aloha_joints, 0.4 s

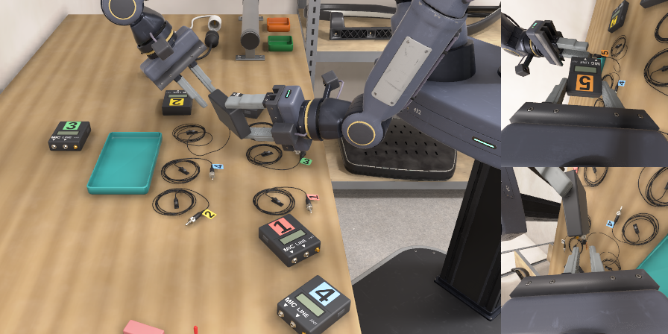R joints 7 56 -27 62 9 93 78, 475 -337 130, -49 31 -82, 83 -12 -54, 19. L joints -33 73 -4 101 150 57 -76, 473 -234 128, 46 -86 -21, -36 4 -93, 64. Torso joints 564. Camera 943 403 586, -50 -64 -58, -79 61 0
[-0.581, 1.281, -0.065, 1.757, 2.626, 0.990, -1.330, 0.58, 0.128, 0.979, -0.465, 1.074, 0.158, 1.616, 1.356, 0.17, 0.564]

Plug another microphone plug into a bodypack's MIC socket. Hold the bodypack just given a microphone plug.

[-0.559, 1.229, -0.023, 1.551, 2.776, 0.493, -1.054, 0.49, 0.178, 0.839, -0.419, 1.329, 0.320, 1.262, 1.321, 0.14, 0.564]
